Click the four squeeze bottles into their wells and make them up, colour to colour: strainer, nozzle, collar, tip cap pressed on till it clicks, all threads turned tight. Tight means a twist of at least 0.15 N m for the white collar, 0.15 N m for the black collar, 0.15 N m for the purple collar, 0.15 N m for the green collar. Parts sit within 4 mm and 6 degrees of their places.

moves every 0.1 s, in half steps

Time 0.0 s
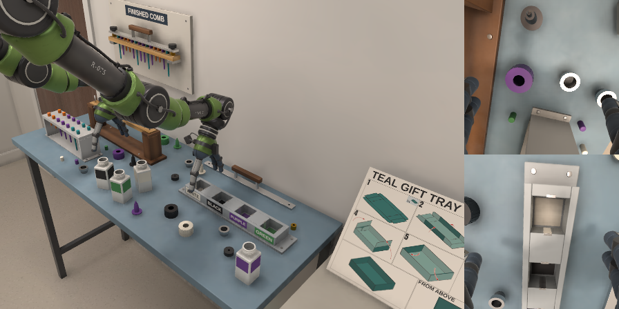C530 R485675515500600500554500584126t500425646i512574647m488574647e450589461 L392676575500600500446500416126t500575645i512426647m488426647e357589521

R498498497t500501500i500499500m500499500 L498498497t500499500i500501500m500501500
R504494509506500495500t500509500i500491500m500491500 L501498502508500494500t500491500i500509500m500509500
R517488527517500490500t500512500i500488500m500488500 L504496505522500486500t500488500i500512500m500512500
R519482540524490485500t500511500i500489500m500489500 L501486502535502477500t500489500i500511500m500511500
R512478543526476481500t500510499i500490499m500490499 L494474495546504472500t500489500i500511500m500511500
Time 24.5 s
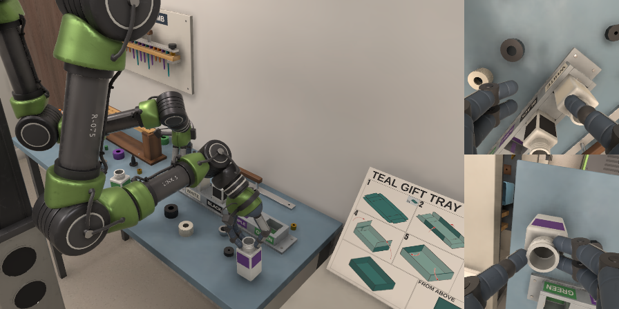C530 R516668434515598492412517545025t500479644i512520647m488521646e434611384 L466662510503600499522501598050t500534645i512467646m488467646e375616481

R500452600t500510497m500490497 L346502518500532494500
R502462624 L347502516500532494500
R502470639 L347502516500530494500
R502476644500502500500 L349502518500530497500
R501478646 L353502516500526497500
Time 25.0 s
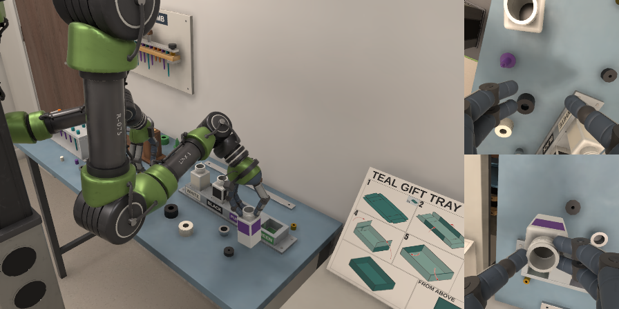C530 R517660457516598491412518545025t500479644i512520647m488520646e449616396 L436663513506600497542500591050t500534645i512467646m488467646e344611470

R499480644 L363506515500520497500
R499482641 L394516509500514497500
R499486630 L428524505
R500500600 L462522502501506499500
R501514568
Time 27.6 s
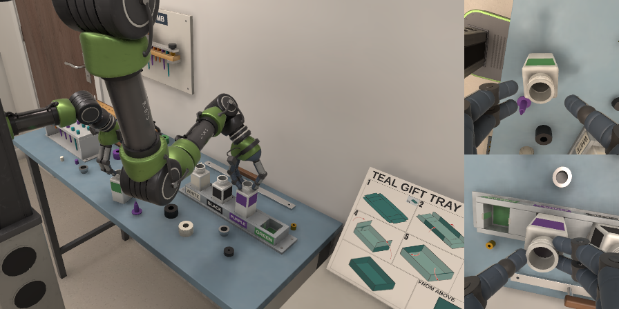C530 R518664488509599494412511547025t500478645i512520646m488520646e461615422 L416667515508600496552500585050t500534645i512467646m488467646e333602451

R499538499
R499534499
R497528497
R497522497
R496518496
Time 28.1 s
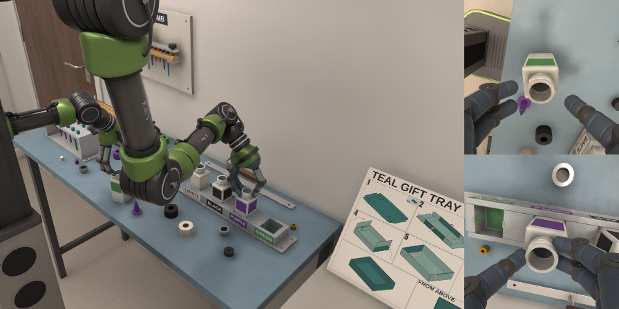C530 R517670489509599494412511547025t500478645i512519646m488520646e461615421 L416667515508600496552500585050t500534645i512467646m488467646e333602451

R497520494
R496524493
R498528493
R497534492t500512496i500492498
R498536490
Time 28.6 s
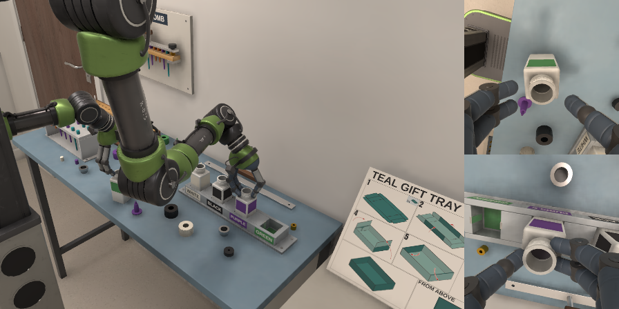C530 R517671489510599495412511547024t500476645i512517644m488517644e461615421 L415667515508600496552499585050t500534645i512467646m488467646e333602451

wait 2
R501524490
R503514491
R506504494
R504496496
R504494496
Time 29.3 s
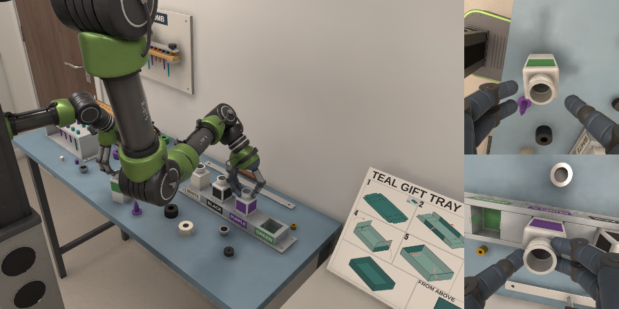C530 R517671489509599495412511547024t500477645i512518645m488518645e461615421 L415667515508600496552499585050t500534645i512467646m488467646e333602451

R503492497
hold
Rt500511497i500490497m500491497
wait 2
Rt500505499i500495499m500495499 L499506499t500495500i500505500m500505500
R501498499t500500499i500500501m500500501 L499514499
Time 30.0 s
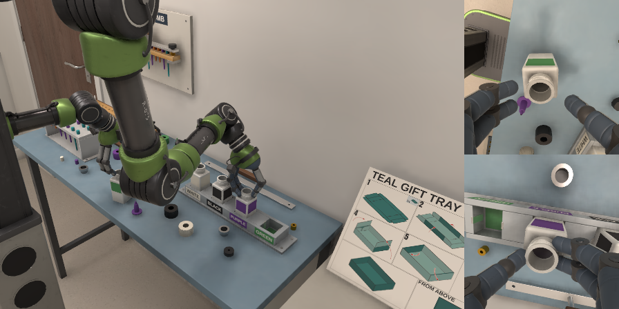C530 R517670488509599494412511547025t500478645i512519646m488519646e461615421 L416667515508600496552500585050t500534645i512467646m488467646e333602451

Rt500499500i500502500m500502500 L499524499
Rt500497500i500503500m500503500 L499530496t500495500i500505500m500505500
Rt500496500i500503499m500504499 L500528497t500495500i500505500m500505500
R500494497t500496500i500503500 L500522497
R500470494t500498500i500503500m500503500 Lt500496500i500505500m500505500
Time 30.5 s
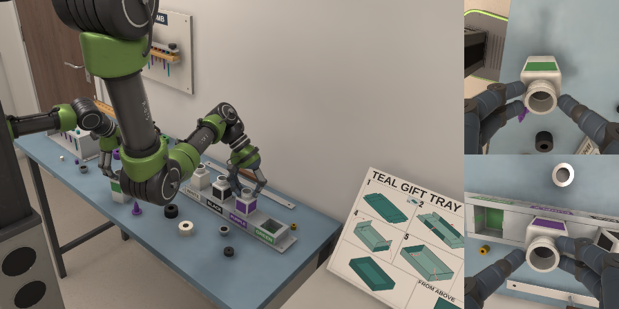C530 R518670488509599494412511547033t500473645i512523646m488524646e461615422 L416672515508600496552500585033t500525645i512475646m488475646e334602451

R501442490499498501500i500502500 Lt500496500i500504500m500505500
R508418477i500503500m500503500 Lt500496500i500504500
R518406462500498503500t500499500m500503500 L499500499t500498500i500505500m500505500
R530408437503498503500i500502500 Li500502500m500502500
R541416415503496503500 L499496499t500493497i500505498m500505498
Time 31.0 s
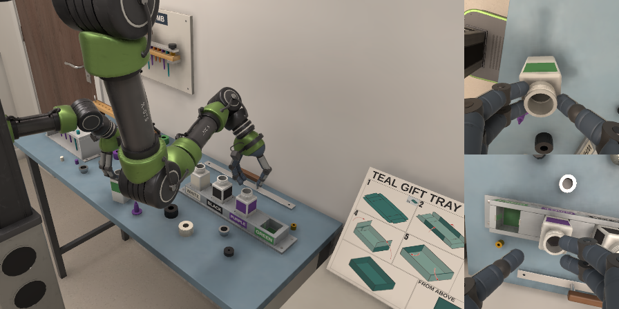C530 R520655484508600494412510546038t500472645i512527646m488527646e461615419 L416672515508600496552500585027t500523646i512479647m488479647e334603451

R551432393503496503500i500501500 L503472497t500488495i500508497m500508497
R559444379501494504500t500499500 L511446494t500487495i500509497m500509497
R565458370501494504500 L535422487500502500500m500510497
R566468366501494504500 L563414475500504500500t500489497i500510497
R567478365503494503500 L594418463500506500500
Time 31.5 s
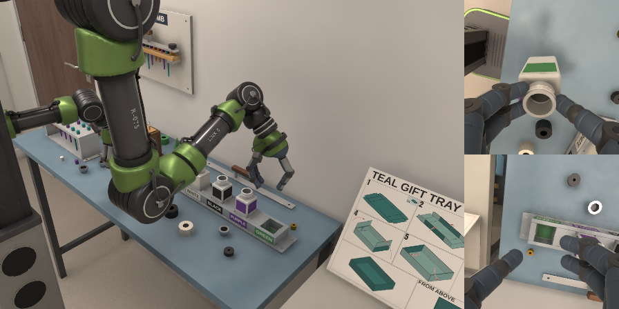C530 R531645461505600497410506543040t500471645i512528646m488528646e458616410 L420663514508600496553499585025t500521644i512479646m488479646e333604456

R569484363503494503500 L615430456500506500500
R569490363501494504500 L629444453500508500500
R569490363501494504500 L638452450499508501500
R570492362501494504500 L641458447499510501500
R569496363 L642462446500510500500
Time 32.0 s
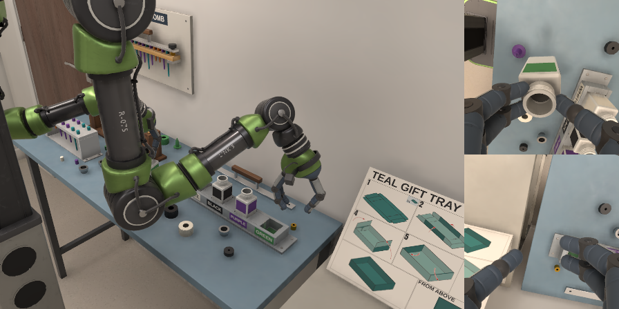C530 R544642437502600499408502539040t500471645i512528646m488528646e455616406 L442652506507600496557500582025t500521645i512479646m488479646e348613475

R565506370501496501500 L639462446500510500500
R556518382 L639462446499510499500
R540532413500498500500 L638462447499510499500
R523540444500498500500 L639464448499510499500
R511532474 L639466448499512499500
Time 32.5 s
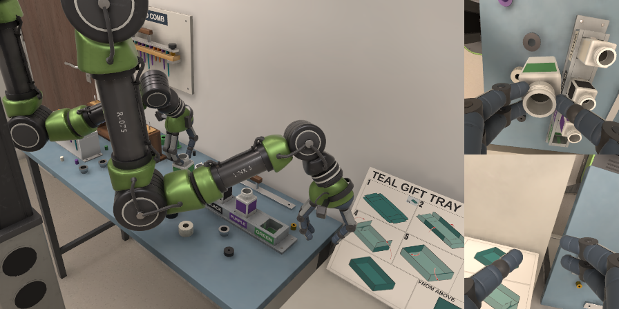C530 R556645414500600500407500537040t500471645i512528646m488528646e458616407 L470645496506600495562500578025t500521645i512479646m488479646e376616481

R501518490 L639468448500512500500
L639470448500512500500
L639474448500510500500
L639482448500510497500
L639490448500510497500
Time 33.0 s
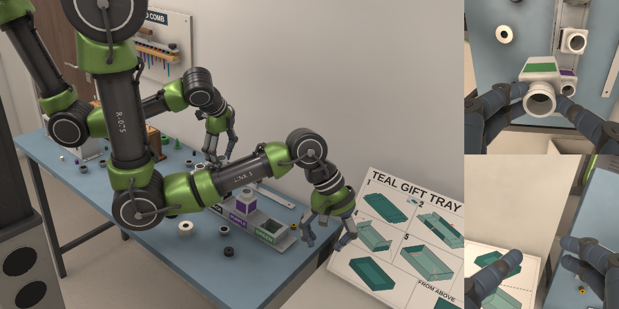C530 R557649412500600500407500537040t500471645i512528646m488528646e458616406 L498640486505600495568500573025t500521645i512479646m488479646e404611479

L639502448500510497500
L634512451499508499500
L622530454499508499500
L605546460500506497500
L583570469500506497500
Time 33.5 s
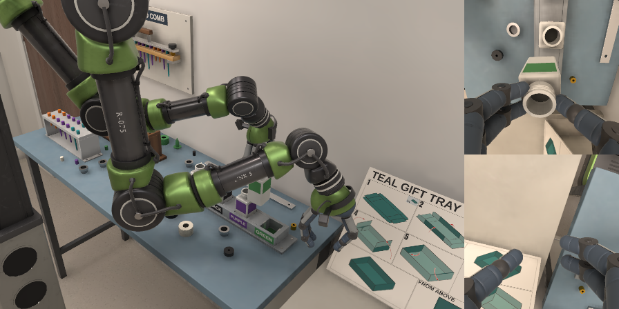C530 R557649412500600500407500537040t500471645i512528646m488528646e458616406 L527643475505600494573501569025t500521645i512479646m488479646e426600475

L562584476500506497500
L537590485
L518582493
L506556497
hold
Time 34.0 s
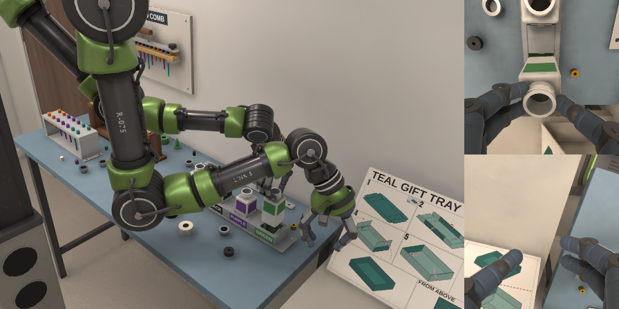C530 R557649412500600500407500537040t500471645i512528646m488528646e457616406 L536659472505600494574500567025t500521645i512479646m488479646e434593473

L497510500
hold
hold
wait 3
R496498501 L496496501
hold
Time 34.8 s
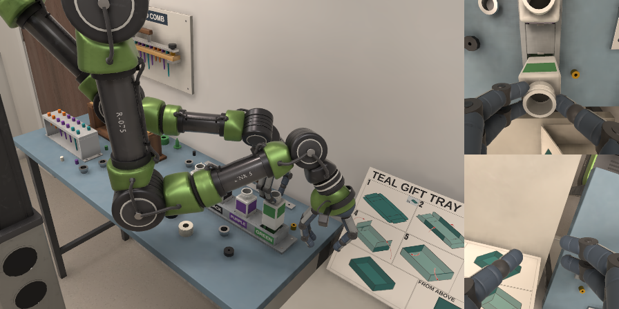C530 R557649412500600500407500537040t500471645i512528646m488528646e458616406 L536660472506600494574500567025t500521645i512479646m488479646e434593473

hold
hold
hold
L497512500499504501500
L497526500497508503500
L496538501
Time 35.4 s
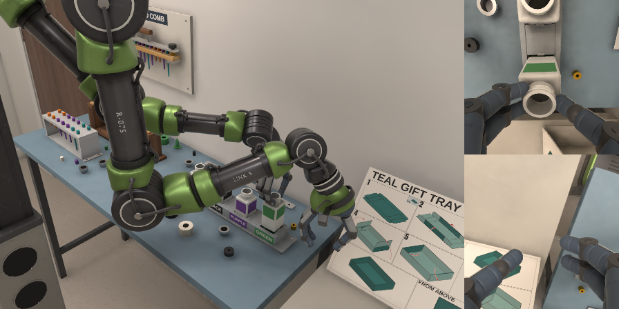C530 R556649412500600500407500537040t500471645i512528646m488528646e457616406 L536662472504600493576501565025t500521645i512479646m488479646e435593474

L496540501
L497538500
L497534500
L496528499
L494522500
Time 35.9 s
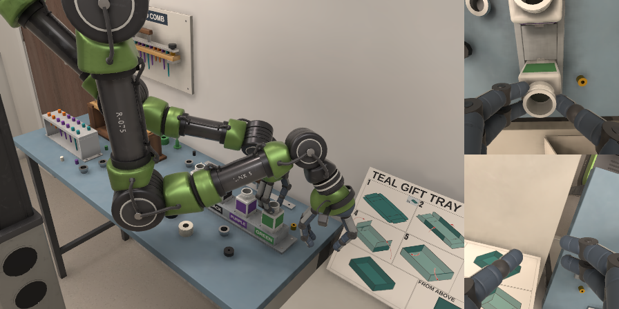C530 R556649413500600500407500537040t500471645i512528646m488528646e457616406 L536670472504600493577502564025t500521645i512479646m488479646e437591474

L494516500
L492518500
L490522502
L489526500
L489532500
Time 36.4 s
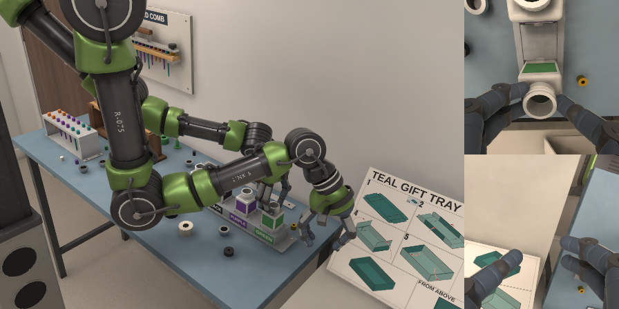C530 R556649412500600500407500537040t500471645i512528646m488528646e457616406 L536670472505600492577501564024t500521644i512479645m488480646e437591474

L487536502
hold
L487532502
L489524500
L490516502
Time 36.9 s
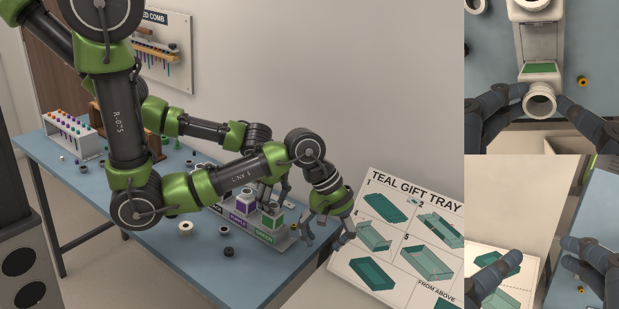C530 R556649412500600500407500537040t500471645i512528646m488528646e458616406 L536671472505600493577501564024t500521644i512479645m488479646e438590474

L493506502
L496498501
L496494501
L497492500
hold
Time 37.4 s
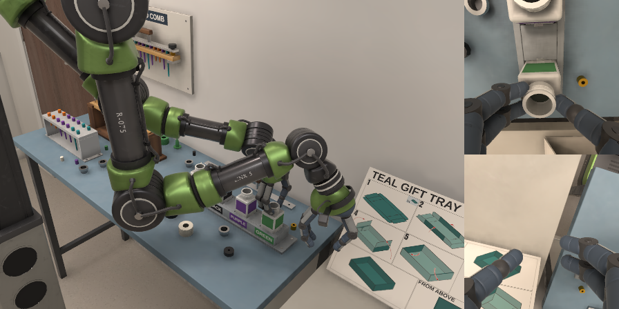C530 R557649412500600500407500537040t500471645i512528646m488528646e458616406 L536670472504600493577502564025t500521644i512479646m488479646e437591474

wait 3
Rt500498500i500502500m500502500 L497496500t500492497i500507498m500508498
L497498500t500497499i500502499m500503499
Ri500502500 Lt500501500i500499500m500499500
R496498501 Lt500502500i500498500m500498500
R486494512500498500500 Lt500503500i500497500m500497500
R473494524500496500500 L494494500t500504500i500496500m500496500
R453508549500490500500 L492474503500498500500t500507500i500493500m500493500
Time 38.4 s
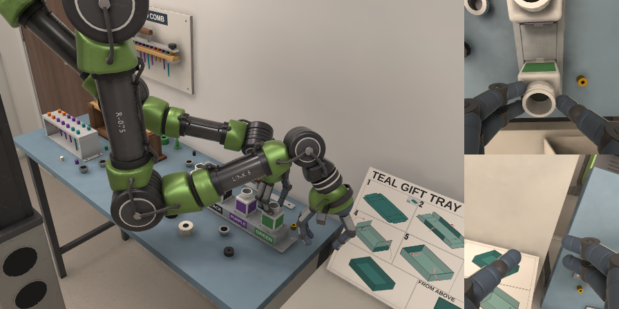C530 R555648414500600500407500536043t500469645i512530646m488529646e456616406 L536670472504600493577502564032t500524645i512475646m488476647e437591474

R436528569500484500500 L480450509500496500500i500495500
R418546588500478500500 L457438525500492500500t500505501m500496500
R408558598500472500500 L428440542500486500500
R404562602500468500500 L400456559501482501500
R401564602500466500500 L381472571501478501500
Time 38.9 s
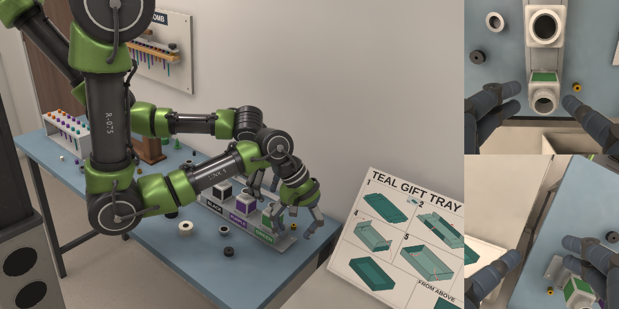C530 R541657430500600499402500522043t500469645i512530646m488530646e445616402 L528660477505600493573501569044t500531646i512470646m488470647e426600476

R403564603503464500500 L368490578501474501500
R403566603503462500500 L365500581500470503500
R403566603503462500500 L364508583500468503500
R403566603501462501500 L365510581500466503500
R403566603501464501500 L365512581503464503500
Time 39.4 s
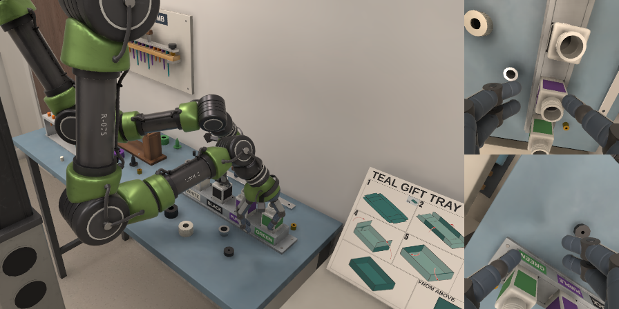C530 R522670451500600499400500497043t500469645i512530646m488530646e440614393 L502660493505600494558502582044t500531646i512470646m488470647e403611481

R403566603501466501500 L364512583503462503500
R404566602501470501500 L364512583503462503500
R410564596501474501500 L365512581503460503500
R429562576501480501500 L365510581501460504500
R451554550 L367510580501458504500
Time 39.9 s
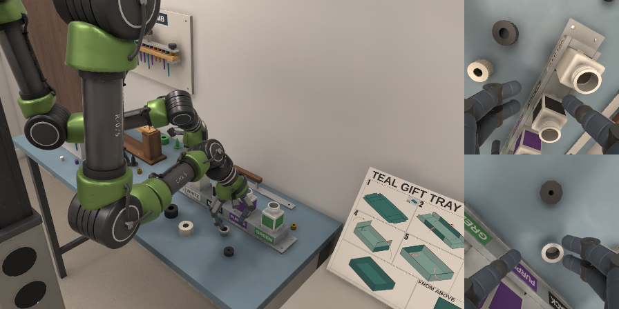C530 R504683470500600499403500477043t500469645i512530646m488530646e446615391 L476662510505600497534501594044t500531646i512470646m488470647e382616482

R473538524 L365510581501458504500
R489520511503496500500 L365512578503458503500
L365512578503458503500
L365512578503458503500
R499500499500500500500 L367510580501460504500
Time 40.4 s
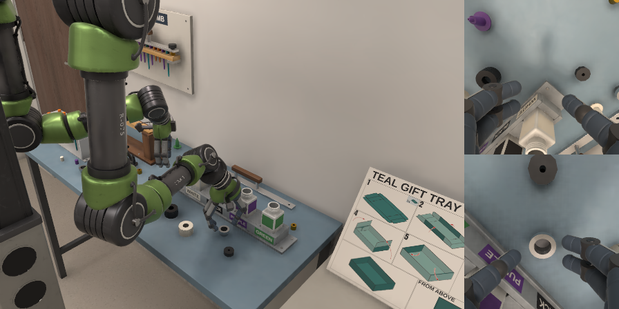C530 R501688473500600500404500474043t500469645i512530646m488530646e448615392 L450664526504600499506501600044t500531646i512470646m488470647e366616478

L365510581501460504500
R499498499 L367512583501460504500
L367512580501460504500
L367512580501462504500
L367512580501464504500
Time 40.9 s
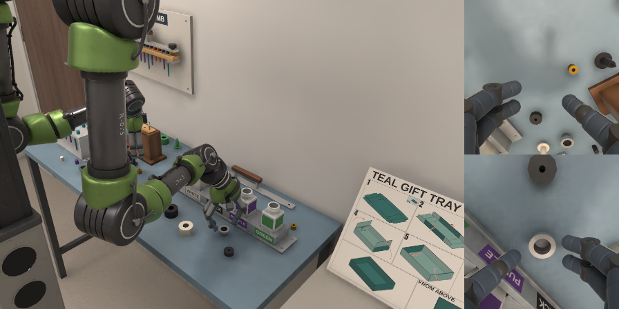C530 R501688473500600500403500474043t500469645i512530646m488530646e448615392 L424667542502600499479501598044t500531646i512470646m488470647e360615470

L367516580503466503500
L368522581503468503500
L370534580501470501500
L375546577500472503500
L389564568500474503500
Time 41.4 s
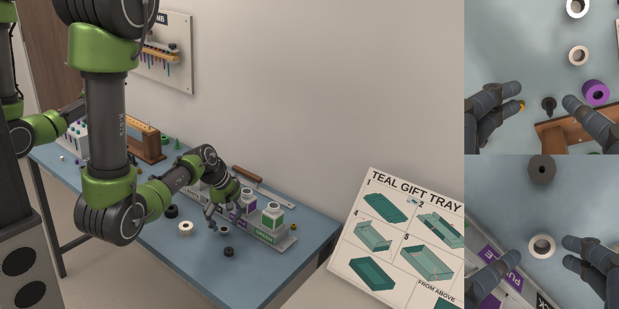C530 R501688473500600500403500474043t500469645i512530646m488530646e448615392 L400671556502600500460501592044t500531646i512470646m488470647e365615465

L408578558501478504500
L437582539501484504500
L462576525503490503500
L482554510501494501500
hold
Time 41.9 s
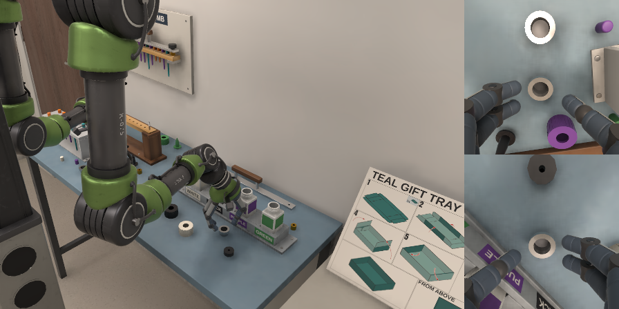C530 R501688474500600500403500474043t500469645i512530646m488530646e448615392 L385685566500600499448501586044t500531646i512470646m488470647e370616469

hold
hold
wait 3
R500500497 L500500497
L501500496
hold
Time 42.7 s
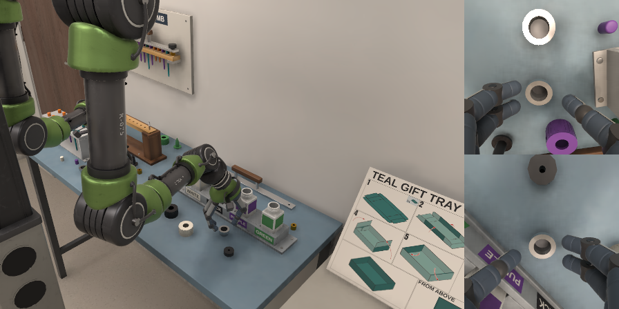C530 R501688473500600500403500474043t500469645i512530646m488530646e448615392 L385688566500600500448500585044t500531646i512470646m488470647e370616470

R500500497
hold
hold
R501512499t500504500i500495500m500496500 L500510500t500495500i500505500m500505500
R501522499 L500520497
R501528499 L500526497t500495500m500505500
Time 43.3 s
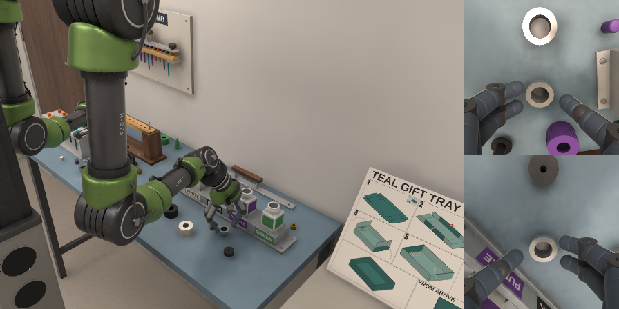C530 R501690473500600500403500474037t500472645i512526646m488527646e448615393 L385690566500600500448500585036t500527646i512474646m488474647e370616470

R499526499t500504500i500496500m500496500 L500524497t500495500i500505500m500505500
Rt500504501i500496501m500496501 L499516499t500495500i500504500m500505500
Ri500496501 Lt500495500i500504500m500505500
Rt500504500i500495500m500496500 Lt500495500i500504500m500505500
R500496497t500505500i500494500m500495500 L500498497t500499500i500504500m500501500
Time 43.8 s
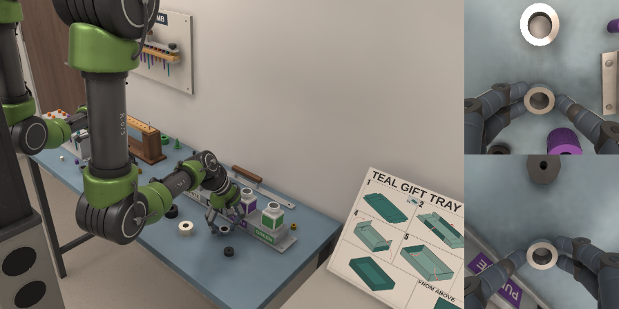C530 R501693473500600500403500474029t500476646i512521647m488522647e448615393 L385692566500600500448500585026t500522646i512478646m488478647e370616471

R501472499t500506500i500494500m500495500 L510486493500502500500t500499499i500501500
R504440499t500501500i500499499m500495500 L522472488500504500500t500495498i500502499m500504499
R514404497t500502499i500497499m500499500 L551460477500510500500t500494498
R528382497500502500500t500506498i500494498m500497499 L577456463500516500500t500495499
R555376495t500508497 L604456450500522500500
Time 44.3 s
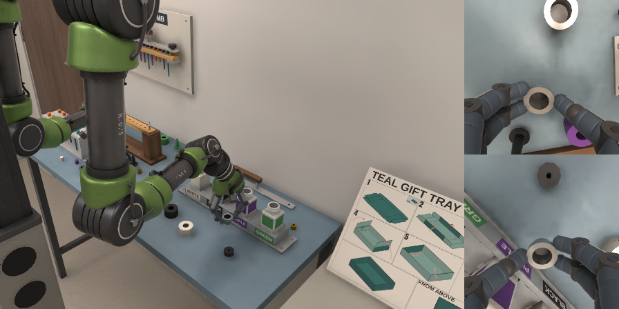C530 R504678473500600500403500474025t500478646i512520647m488519647e447615392 L394687562500600500452500588025t500521645i512479646m488478647e369615469

R578384495500502500500m500496498 L618456442500528500500
R603404494500502500500i500493498 L626456439500532500500
R617424494 L629456439499536499500i500504499m500505498
R626442494499502499500t500505499 L629454439499538499500t500495498
R623456494 L631454440499540499500
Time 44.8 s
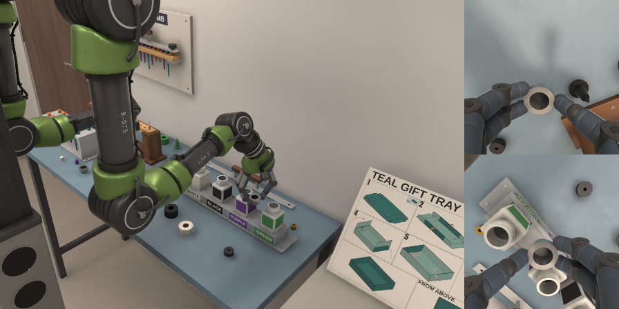C530 R525661472500600500403500476024t500479645i512520647m488520646e451616402 L418678551499600500473499596025t500521645i512479646m488479647e364615471

R598478494 L631454437499542499500
R568498493 L631454437499544499500
R535508495 L631454437499544499500
L629454439499544499500
L629454439499542499500
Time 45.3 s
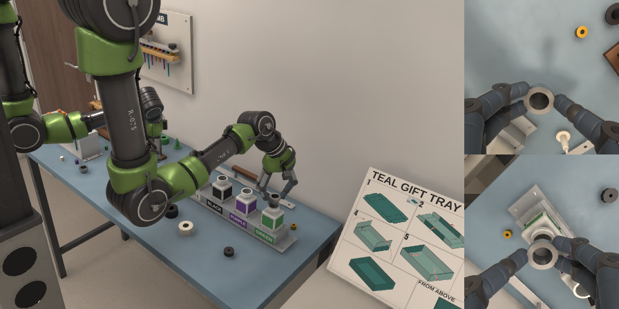C530 R536661472500600500403500476024t500478646i512520647m488519646e457616408 L444670539499600500502500600025t500521645i512479646m488479646e368616478

L629456439499540499500
L629456439499536499500
L629456439499534499500
L625458440499530499500
L617462443499526499500
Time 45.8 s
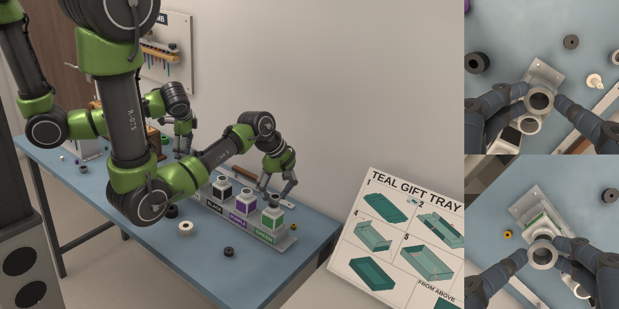C530 R536661472500600500403500476024t500478646i512520647m488519646e457616408 L467662528499600500524500597025t500521645i512479646m488479646e382616484

L590482456499518499500
L562500471500512497500
L532508484
L513506493
hold
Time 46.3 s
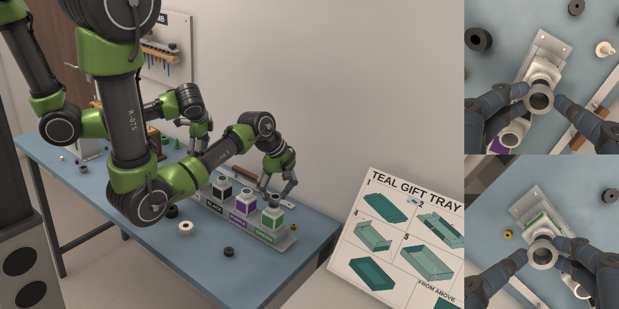C530 R536661472500600500403500476024t500478646i512520647m488519646e457616408 L481661522500600500533500594025t500521645i512479646m488479646e391615485

hold
hold
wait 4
R496502499500500503500 L496502501496500501500
R496506499 L497508503494500503500
R496516499 L497518503
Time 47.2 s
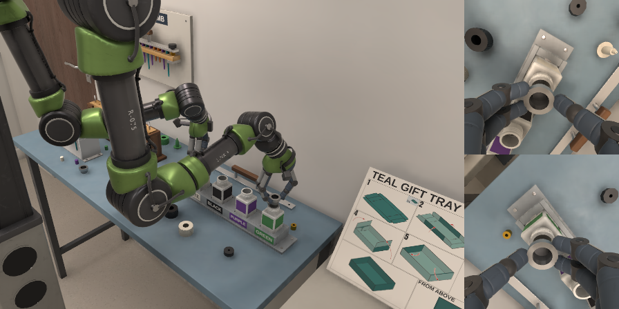C530 R536661472499600500403499476024t500478646i512520647m488519646e457616409 L480661522500600499533501594025t500521645i512479646m488479646e391614485

R496524499500500503500 L497526503
R497528500 L497528500
R497526500 L497524500
L497518500
R499508499
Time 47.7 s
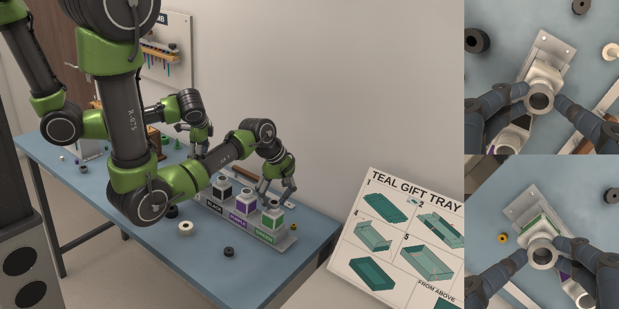C530 R536666472498600499403498476024t500478646i512520647m488519646e457616409 L480666523499600498533503594025t500521645i512479646m488479646e391614486

hold
L499500499
hold
hold
Rt500503499i500497499m500498500 Lt500498500i500502500m500503500
Rt500500501i500500501m500500501 L499500499500498500500t500499500i500501500m500500501
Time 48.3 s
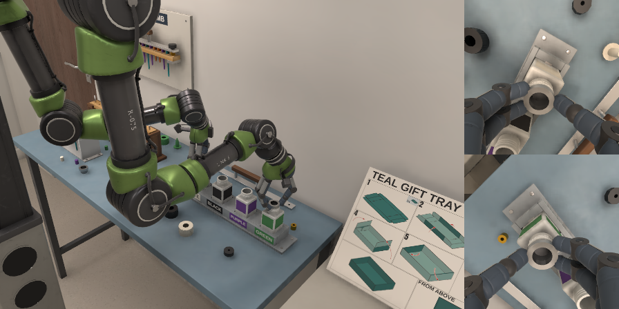C530 R536667472498600500403498476024t500478646i512520647m488519646e457616408 L480667523499600498533503594025t500521645i512479646m488479646e392614486

Rt500498500i500502500m500502500 Lt500502500i500498500m500498500
Rt500497500i500503500m500503500 Lt500503500i500497500m500497500
R497500500t500496499i500504499m500504499 L497500500t500504500i500496500m500496500
R497496500t500494500i500507500m500506500 L497494500t500505500i500496500m500495500
R493478504500498500500t500496500i500505500 L496476504500498500500t500505500m500497500
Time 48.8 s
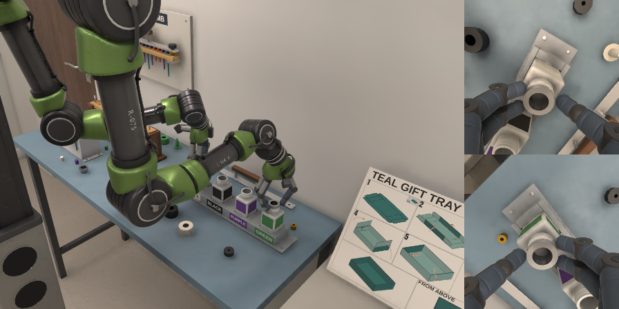C530 R536667472498600499403498476033t500474646i512524647m488523646e457616408 L480667523499600498532503595033t500525645i512475647m488475647e392614486

R487460513500496500500 L493456510500496500500i500498500
R472454537501492499500i500501499m500502500 L486448531501492499500
R454460564503490500500 L478454557504490499500i500499500
R438474593504486501500m500501500 L466474587506484497500
R424488613506482503500 L456492611507480498500
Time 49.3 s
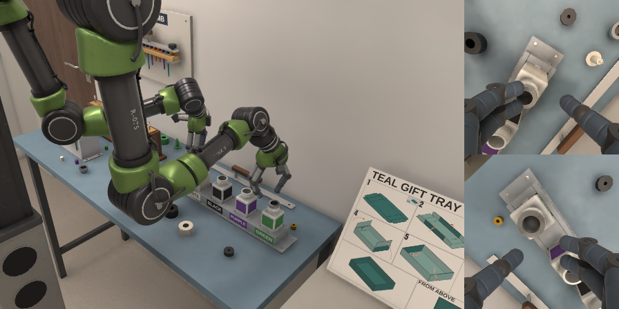C530 R530660480498600501404498471039t500472646i512527646m488527646e458616410 L478659530500600499527501596038t500528645i512473647m488473647e392614487

R417498623507476501500 L451510625508474497500
R414504626507474501500 L450524629510470498500
R414504626509472503500 L450532629510468498500
R413506624509472503500 L451536628511466500500
R413504627510470504500 L451538628511466500500
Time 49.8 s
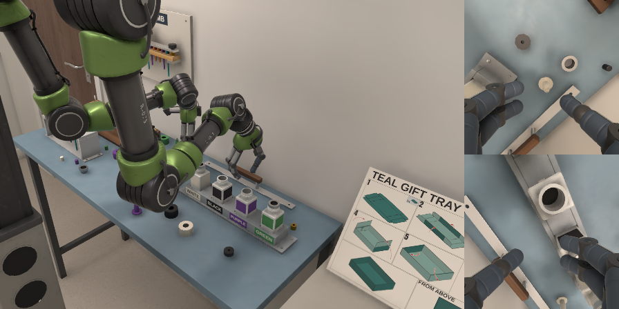C530 R514660505497600504411499455039t500472646i512527646m488527646e461615418 L469663555501600504508496600038t500528645i512473647m488473647e392614492

R413506627510470504500 L451538628514466500500
R414506626509470506500 L451538628513466501500
R414508626509470506500 L451538628513468501500
R413512624509470506500 L451536628513470501500
R414518623509470506500 L451536628511472503500
